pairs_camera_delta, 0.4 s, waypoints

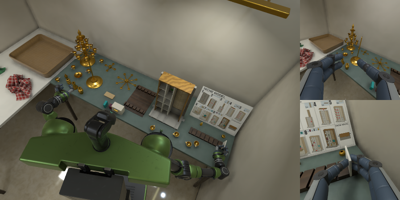R 588 376 1501, 59 -43 68, 75 59 -28, 0, tips 0 -10 144, 12 6 146, -12 6 146. L -578 -92 1290, -14 -58 80, 99 -7 13, 34, tips 0 26 145, 12 -25 147, -12 -25 146. Base. Camera 2276, 6 -56 -83

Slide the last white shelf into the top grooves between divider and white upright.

R: position x=-67 y=-54 z=-36 rotation rx=-8.1 ry=+8.3 rz=-6.2 thumb thumb_x=+0 thumb_y=+20 thumb_z=-11 index index_x=+0 index_y=-16 index_z=-8 middle middle_x=+0 middle_y=-15 middle_z=-8 | L: position x=-1 y=+0 z=+0 rotation rx=+0.0 ry=+0.1 rz=+0.0 grip=-1 thumb thumb_x=+0 thumb_y=+0 thumb_z=+0 index index_x=+0 index_y=+0 index_z=+0 middle middle_x=+0 middle_y=+0 middle_z=+0 | base forward=+0 left=+0 turn_left=+0.0
